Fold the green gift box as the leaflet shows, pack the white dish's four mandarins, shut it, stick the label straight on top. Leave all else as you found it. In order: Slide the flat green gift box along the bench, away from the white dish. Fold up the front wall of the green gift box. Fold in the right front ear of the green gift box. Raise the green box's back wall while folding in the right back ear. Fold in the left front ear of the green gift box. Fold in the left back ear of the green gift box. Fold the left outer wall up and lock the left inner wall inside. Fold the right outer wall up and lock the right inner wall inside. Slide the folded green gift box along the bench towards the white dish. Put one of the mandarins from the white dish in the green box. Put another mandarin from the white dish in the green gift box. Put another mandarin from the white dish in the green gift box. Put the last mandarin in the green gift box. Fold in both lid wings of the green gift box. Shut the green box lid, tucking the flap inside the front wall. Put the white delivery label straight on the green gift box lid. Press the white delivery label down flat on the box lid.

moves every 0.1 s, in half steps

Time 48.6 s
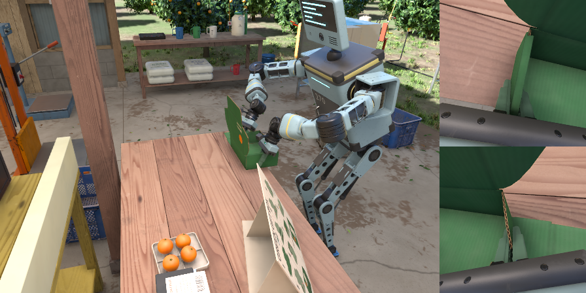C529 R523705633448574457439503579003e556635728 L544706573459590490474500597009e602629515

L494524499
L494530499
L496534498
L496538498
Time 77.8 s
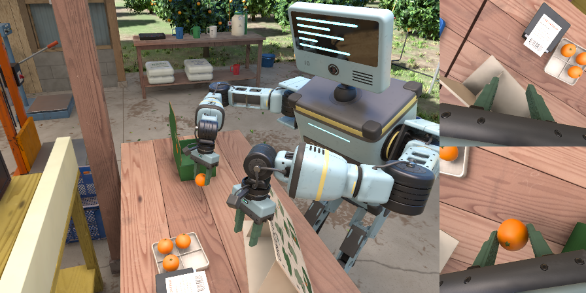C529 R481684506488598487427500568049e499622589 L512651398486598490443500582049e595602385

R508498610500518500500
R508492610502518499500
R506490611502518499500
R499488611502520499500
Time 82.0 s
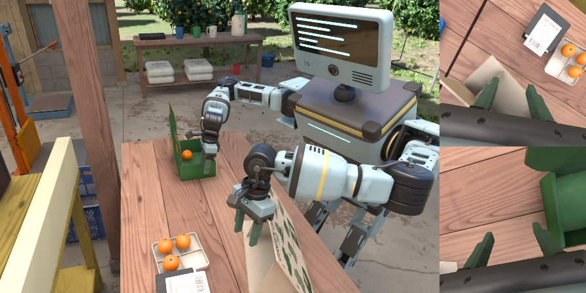C529 R482683522483599496475500597069e507620603 L512651398486598490443500582049e595602385

R490512387
R490508387
R491506388
R490506387e465502393
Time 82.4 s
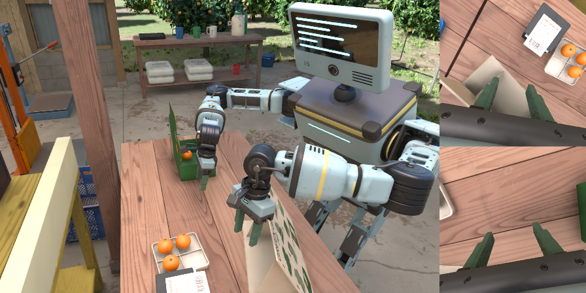C529 R479685498484599496475500597069e495623580 L512651398486598490443500582049e595602385

R488504388e473500391
R484504388e481502392
R483506391
R482502390
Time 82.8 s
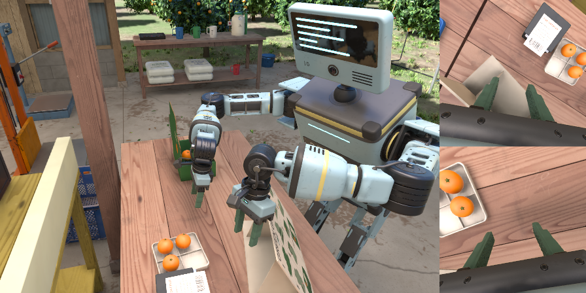C529 R476686474484599496475500597069e490623556 L512651398486598490443500582049e595602385

R480502391
R478504390
R476502391
R476500398e531500395
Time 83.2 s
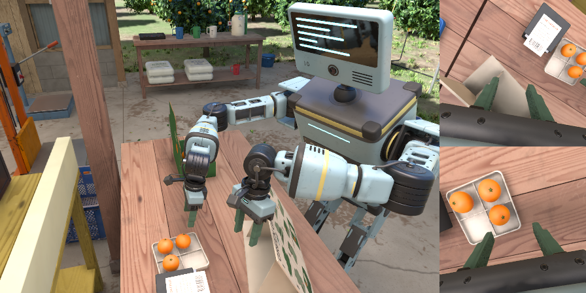C529 R471687450484599496475500597069e493625531 L512651398486598490443500582049e595602385

R484500436e523496434
hold
hold
hold
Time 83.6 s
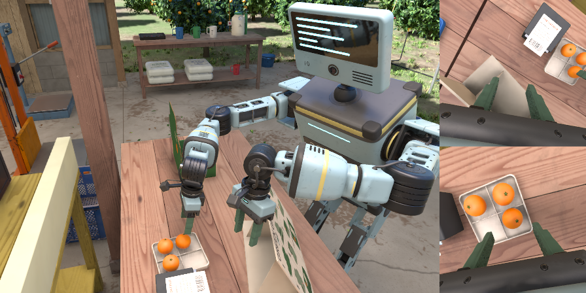C529 R470687445483598496475500597069e496625522 L512651398486598490443500582049e595602385

hold
hold
R499500498
hold
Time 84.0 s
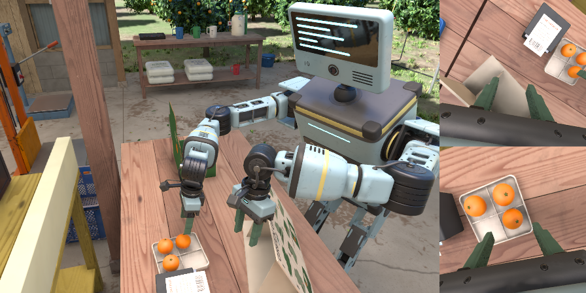C529 R469687445483598496475500597069e496625522 L512651398486598490443500582049e595602385

R499500498
hold
hold
hold
R494534499
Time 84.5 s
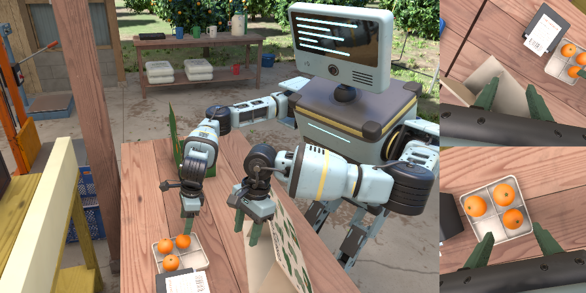C529 R469687444483598496475500597069e496625522 L512651398486598490443500582049e595602385

R490564499
R488570501
R489554498
R492548498
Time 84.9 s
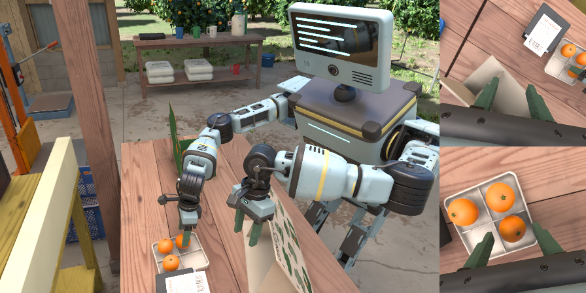C529 R467701444483598496475500597069e498632520 L512651398486598490443500582049e595602385

R493544497500500500497
R496528498
R497510499500500500497
R498502501
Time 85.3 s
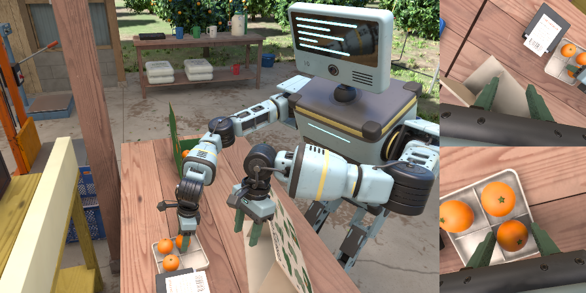C529 R466706444483599496475500597063e499635518 L512651398486598490443500582049e595602385

R500502500500500500497
R500502500
R500502500500500500497
hold
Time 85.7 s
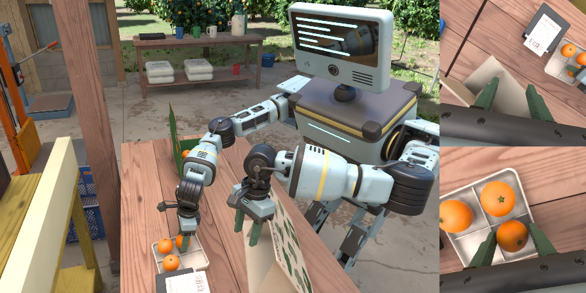C529 R466706444483599496475500597057e499636518 L512651398486598490443500582049e595602385

R500500500500500500497
hold
R500500500500500500497
hold
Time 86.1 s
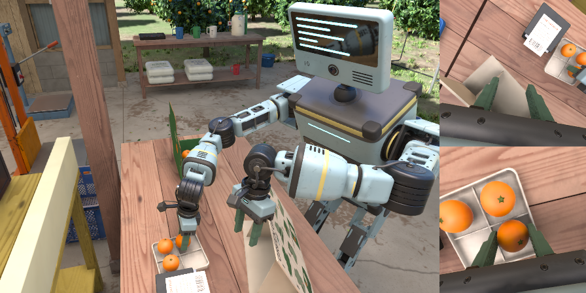C529 R466706444483599496475500597051e499636518 L512651398486598490443500582049e595602385

R500500500500500500497
hold
R500500500500500500497
R501500502498500501497
R501498502498500501497
R500498500500500500500
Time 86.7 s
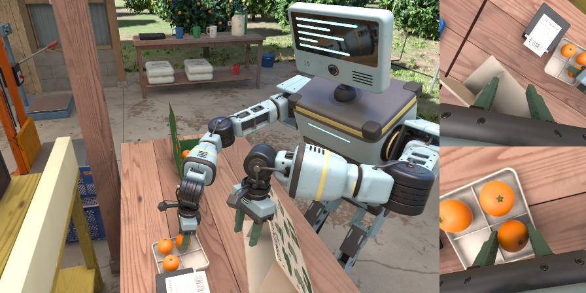C529 R466706444483598495475500597049e499636519 L512651398486598490443500582049e595602385

R499498498500500500497
R502482499
R504448502e488466511
R507420510e482452519
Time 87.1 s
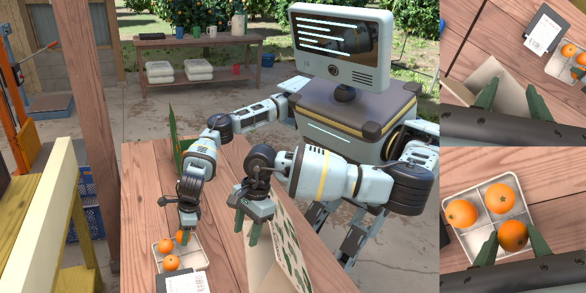C529 R467699444483598495475500597049e498633520 L512651398486598490443500582049e595602385

R511410524e478450536
R513422549
R515444577
R518472596
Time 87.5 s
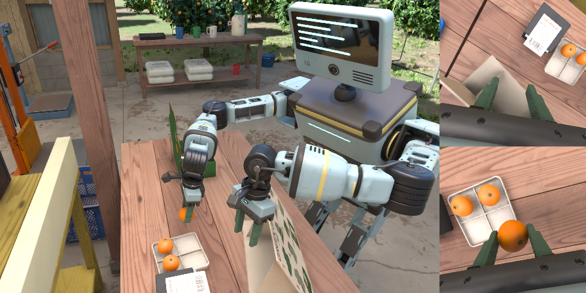C529 R470684457483598495475500597049e493624533 L512651398486598490443500582049e595602385

R522488605
R524500609e489494610
R524502609e497494608
R524502609e505496605
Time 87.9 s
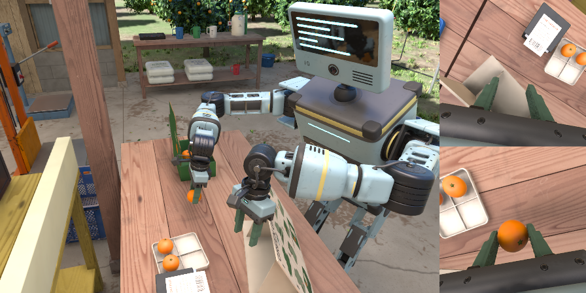C529 R475683480483598495475500597049e490622556 L512651398486598490443500582049e595602385

R524502609e512494609
R522502610
R521502611
R518502610
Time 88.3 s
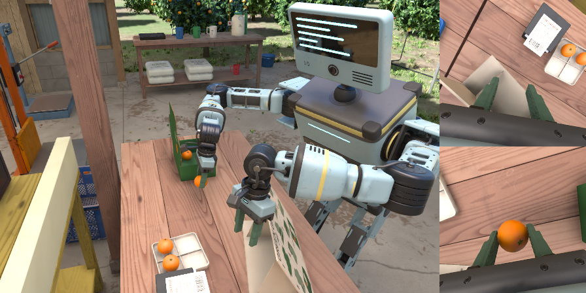C529 R480684503483598495475501597049e495622580 L512651398486598490443500582049e595602385

R515502610
R512498609
R511492610
R506488611
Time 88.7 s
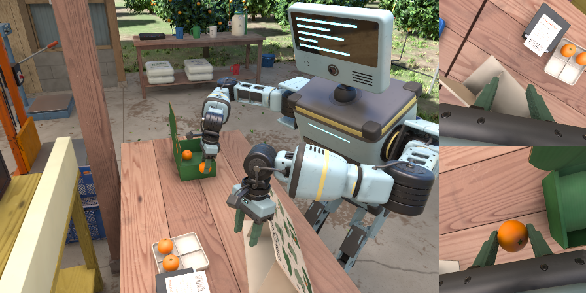C529 R483682527483598495475501597049e507621602 L512651398486598490443500582049e595602385

R496490610
R481496606
R465502603
R453510599502500499500
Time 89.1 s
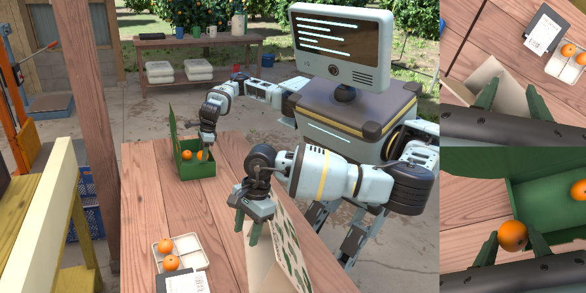C529 R478682550483598495475501597049e523619619 L512651398486598490443500582049e595602385

R447518593
R444536578
R446564560
R456576534
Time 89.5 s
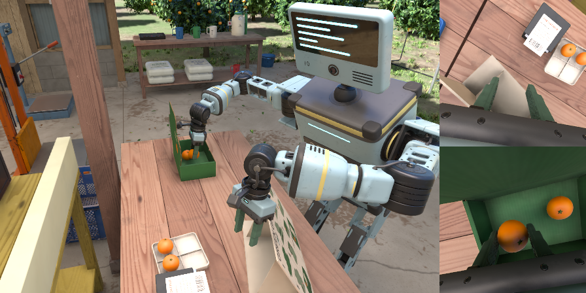C529 R466692565484599495475500597049e527619622 L512651398486598490443500582049e595602385

R472568512
R484558498
R491556497
R493542497501500502520
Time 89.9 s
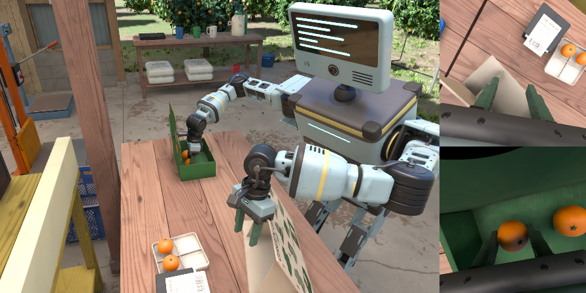C529 R463705565484599495475500597049e523621619 L512651398486598490443500582049e595602385

R497520499
hold
hold
hold
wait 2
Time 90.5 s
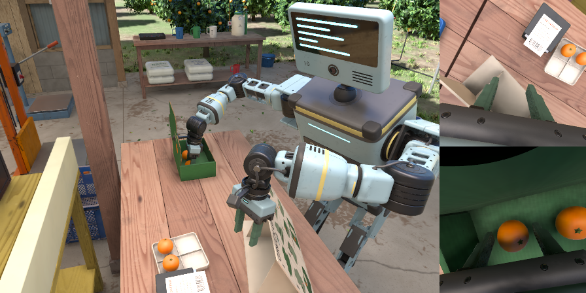C529 R462706565483598496475500597069e522621618 L512651398486598490443500582049e595602385

R511456502
R523414502500498500500
R542404494498492501500
R556418480497486502500
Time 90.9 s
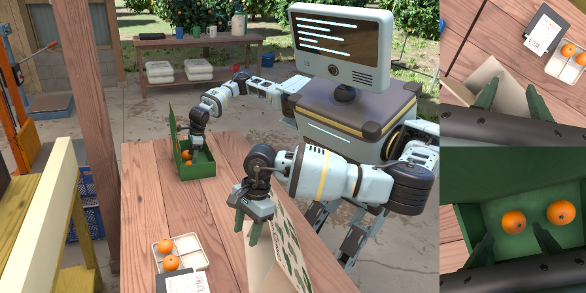C529 R467692565483598495472500596069e528618622 L512651398486598490443500582049e595602385

R556440451497482502500
R550460424497478502500
R543476406497478502500
R537486401498480504500
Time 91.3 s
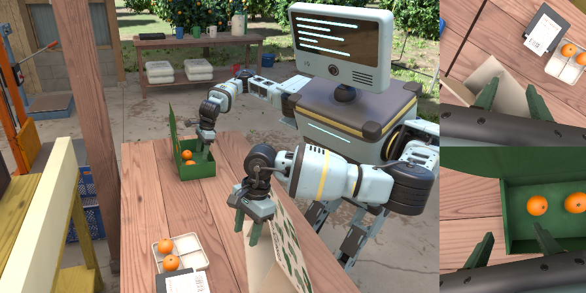C529 R478682551481598490458502591069e528618622 L512651398486598490443500582049e595602385

R528494397498482504500
R521500395497482502500
R506506393495482503500
R494510393495480503500e433514427
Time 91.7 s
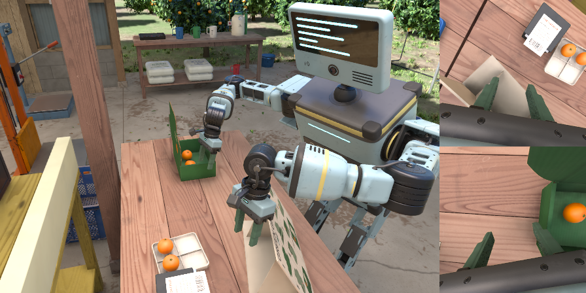C529 R483682528480597485446502584069e514622611 L512651398486598490443500582049e595602385

R485512395498480504500
R483508394498480504500
R481510395497480502500
R478508395495480503500
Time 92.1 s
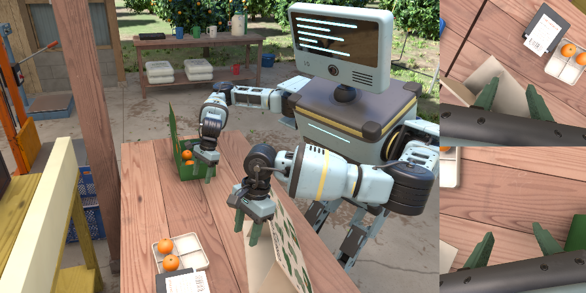C529 R479684505481596480434502575069e501625593 L512651398486598490443500582049e595602385

R476506396496482505500
R473506398496482505500
R469506398496480505500
R467506400496480505500e479506411
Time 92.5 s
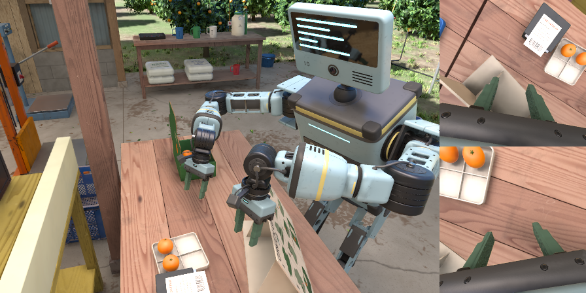C529 R473686483481595475424502565069e493628573 L512651398486598490443500582049e595602385

R463506400495480503500e484502410
R459504402495480503500
R458504403496482505500
R456502404498482504500
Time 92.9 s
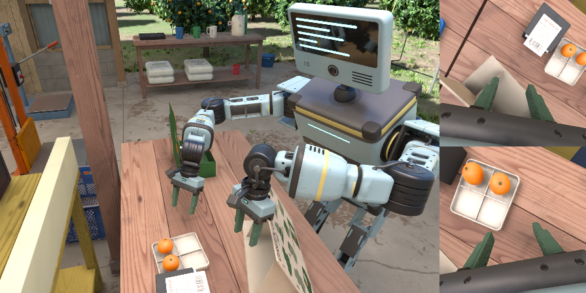C529 R464687462483594470415501553069e491629554 L512651398486598490443500582049e595602385

R450504406498480504500
R451504415496482505500
R470502448497490502500
R489500483
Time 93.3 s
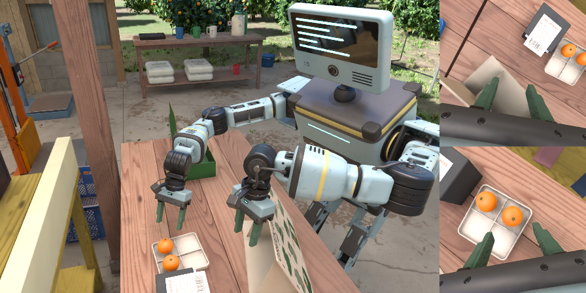C529 R456688444485593466409501542069e493631535 L512651398486598490443500582049e595602385

hold
hold
hold
hold
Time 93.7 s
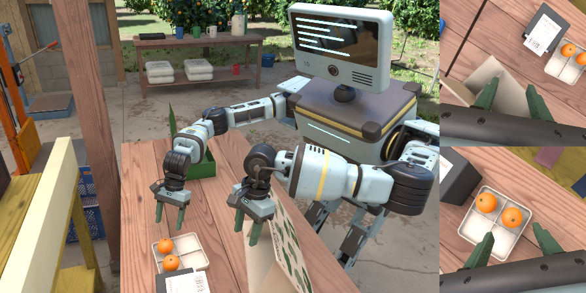C529 R455688445485593466410501543069e493631535 L512651398486598490443500582049e595602385

R494530487
R488560474e516522458
R490566473
R490552478
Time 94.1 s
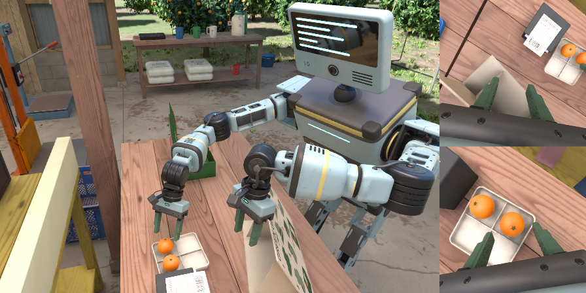C529 R453697441485593466410501543069e495635528 L512651398486598490443500582049e595602385

R492546484
R493542486
R496526491
hold
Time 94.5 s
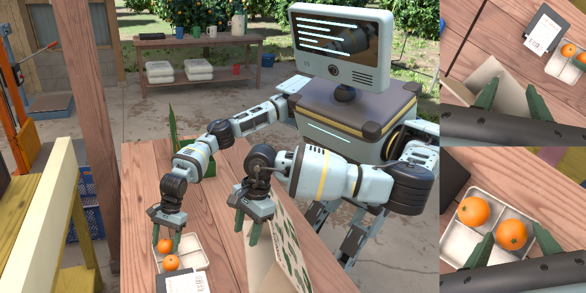C529 R452706438485593466410501543069e499640522 L512651398486598490443500582049e595602385

hold
R498498501501500502497
R500500500
R500502500500500500497
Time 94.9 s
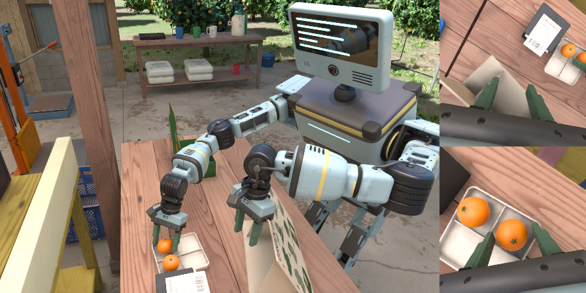C529 R452705437484593466410500543066e499639522 L512651398486598490443500582049e595602385

R500502500
R500500500500500500497
hold
R500500500500500500497
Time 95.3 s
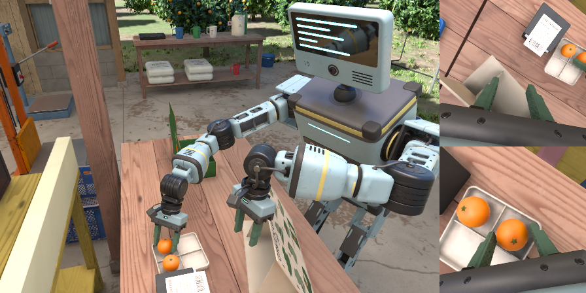C529 R452706437484593466410500543060e499640522 L512651398486598490443500582049e595602385

hold
R500500500500500500497
hold
R500500500500500500497
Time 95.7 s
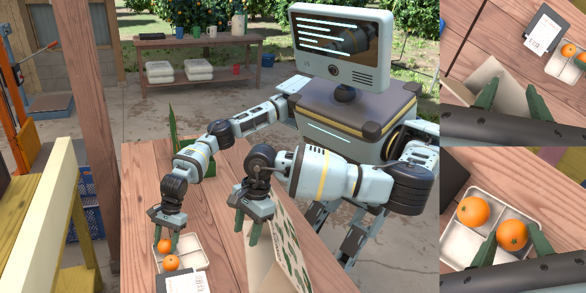C529 R452706437484593466410500543054e499640522 L512651398486598490443500582049e595602385

hold
R500500500500500500497
hold
R500500500500500500497
R499500498500500500497
R499500498500500500497
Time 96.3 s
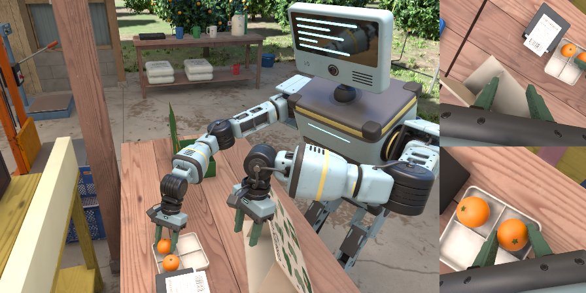C529 R452706437484593466410500543050e499640521 L512651398486598490443500582049e595602385

R500502500
R500502500500500500497
hold
hold
R501468504
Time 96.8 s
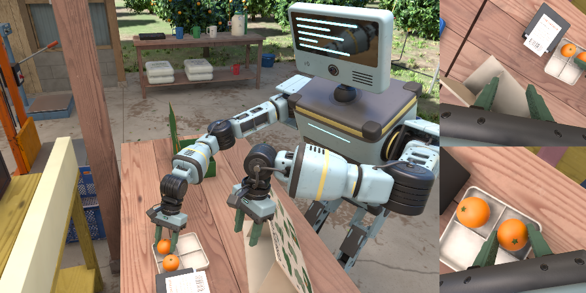C529 R452706437484593466410500543049e499640521 L512651398486598490443500582049e595602385

R505434511
R508412523500504500500e473454549
R517416539501508497500e472454562
R522432562501512497500e472460581
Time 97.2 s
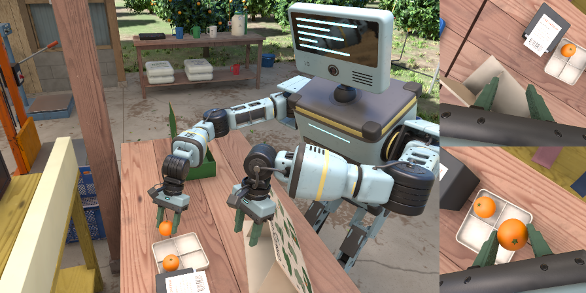C529 R454688444483593467411500546049e494632531 L512651398486598490443500582049e595602385

R529454579502516496500
R535476592504518495500
R541492598504518495500
R544500598502518496500
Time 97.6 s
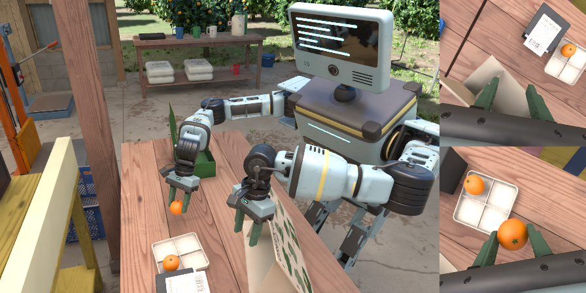C529 R462684464482594471418501557049e491628552 L512651398486598490443500582049e595602385

R545502600502516496500
R543502601502514496500e511492596
R543502601502514496500e516488593
R540502600505516497500
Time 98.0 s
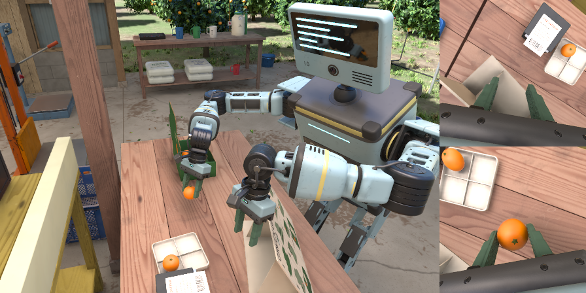C529 R472684485481595475425502566049e493626573 L512651398486598490443500582049e595602385

R537502603505516497500
R534500602502514496500
R531500604502516496500
R526500605502516496500
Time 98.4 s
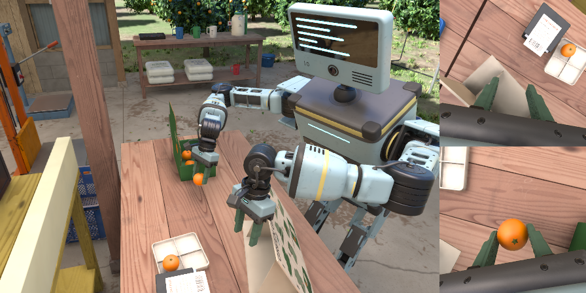C529 R479684507480596479433502575049e500625592 L512651398486598490443500582049e595602385

R523498607504516495500
R517492606504516495500
R513490607502516496500
R504490608502514496500
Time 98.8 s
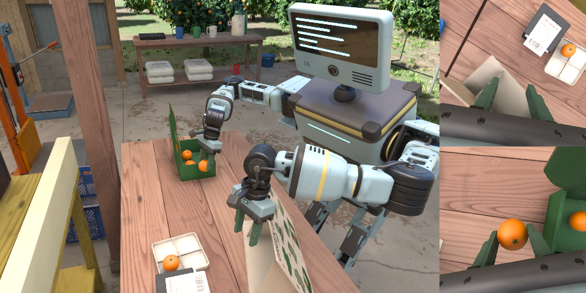C529 R483682530480597483443503582049e514621611 L512651398486598490443500582049e595602385

R494494607503514498500
R484498606503516498500
R479500605502516496500
R477502606504516495500e559490538
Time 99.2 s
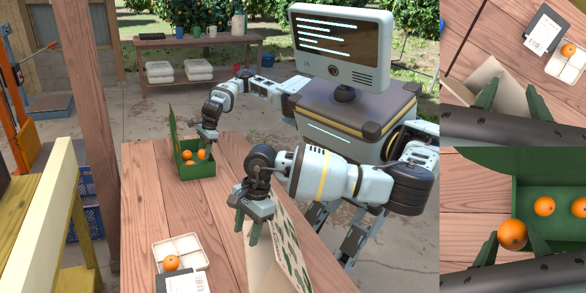C529 R479681553481597487453502588049e530617623 L512651398486598490443500582049e595602385

R474504606505514497500e554494531
R473506604503514498500e551494526
R477508606502516496500
R479510603502518496500
